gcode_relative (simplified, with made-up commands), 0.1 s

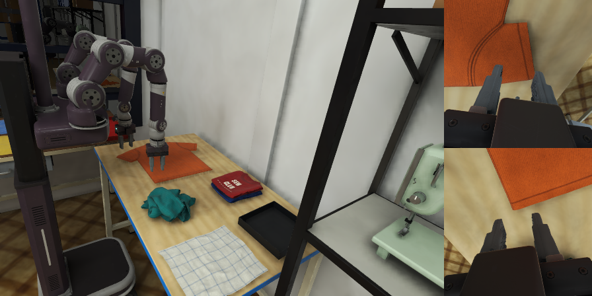R 336 -157 83, -1 0 -100, 99 -17 -1, 39. L 279 145 82, 0 -1 -100, -99 -16 0, 43. Base. Camera -83 -1191 711, 56 72 -41, 82 -57 11

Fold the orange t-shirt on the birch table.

T1 G91 G1 X1.1 Y3.0 Z-9.1 A0.2 B-0.1 C2.3 S38.9
T2 G91 G1 X-1.6 Y4.4 Z-8.7 A0.0 B-0.4 C-2.1 S43.0
